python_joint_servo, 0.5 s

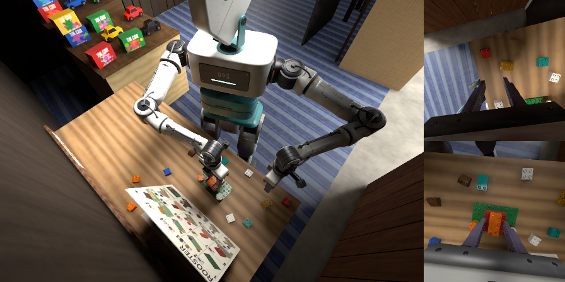R joints 81 3 -94 83 82 -84 -73, 429 51 70, 0 0 -100, 45 89 0, 51. L joints 74 69 -85 120 80 -84 115, 378 300 83, 0 0 -100, 89 -46 0, 51. Torso joints 385. Base. Camera 749 195 938, -50 -22 -84, -34 94 -4
right.servo_j([1.420, 0.060, -1.644, 1.445, 1.429, -1.469, -1.275])
right.gripper.move(0.051)
left.servo_j([1.291, 1.196, -1.481, 2.096, 1.396, -1.471, 2.001])
left.gripper.move(0.051)
torso.move(0.385)
base.move(0.000, 0.000, 0.000)

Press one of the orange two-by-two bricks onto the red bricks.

right.servo_j([1.454, 0.235, -1.581, 1.605, 1.496, -1.520, -1.153])
right.gripper.move(0.060)
left.servo_j([1.290, 1.196, -1.481, 2.096, 1.396, -1.470, 2.002])
